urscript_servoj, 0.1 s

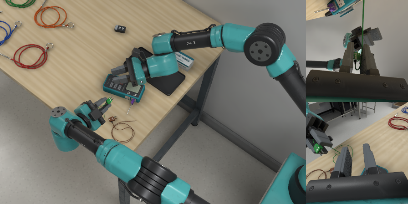R joints -5 54 73 99 35 41, 823 -9 137, 66 73 -18, 75 -66 9, 26. L joints 2 64 45 60 84 35, 793 97 115, -4 -98 -18, 79 -14 59, 16. Camera 278 622 1400, 26 -43 -87, -81 -58 5
servoj([-0.0822, 0.9398, 1.2698, 1.7258, 0.6104, 0.7137]) # right
rq_move(186) # right
servoj([0.0408, 1.1204, 0.7875, 1.0394, 1.4682, 0.6046]) # left
rq_move(212) # left

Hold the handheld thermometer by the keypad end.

servoj([-0.0962, 0.9274, 1.3197, 1.9693, 0.3910, 0.5442]) # right
rq_move(77) # right
servoj([0.0451, 1.0997, 0.8472, 1.0842, 1.4315, 0.3658]) # left
rq_move(254) # left
